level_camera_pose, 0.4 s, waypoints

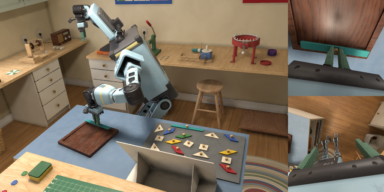R -505 524 1953, 0 100 0, -11 0 99, 110. L -376 915 1367, 0 100 0, -80 0 60, 13. Base. Camera 971, -4 48 88, 100 8 0
R374631738500600500489500599110 L406729592500600500420500560013 B500500500

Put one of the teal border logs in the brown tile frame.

L406729592500600500420500560000
